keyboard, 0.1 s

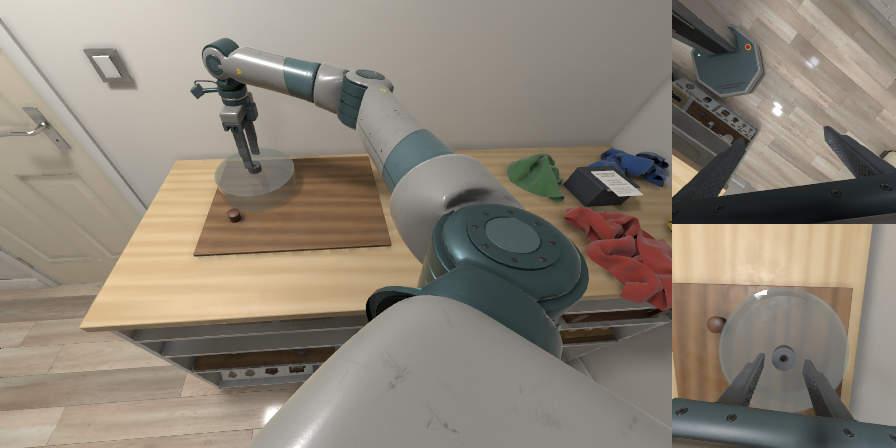R -253 451 664, 0 100 0, 5 0 100, 62. L -519 300 -199, 0 100 0, -64 0 -77, 128. Base. Head -51 49. Camera 572, 0 75 66, 100 0 0

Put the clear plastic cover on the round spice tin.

R> a1 f4
